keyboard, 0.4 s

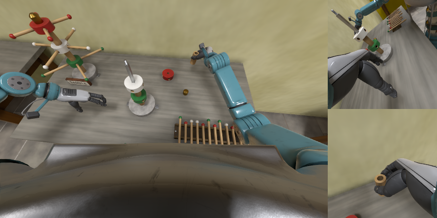R 181 445 545, -55 65 53, 69 0 72, 25, tips 16 27 124, 21 66 125, 4 69 125. L -339 467 226, 0 100 0, -94 0 -34, 94, tips 15 8 124, 21 -101 125, 4 -102 126. Base. Head 0 65. Camera 599, 0 91 42, 100 0 0

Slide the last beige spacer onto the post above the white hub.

R> a59 r51 s47 q14 x15 index 0 -1 0 L> x1
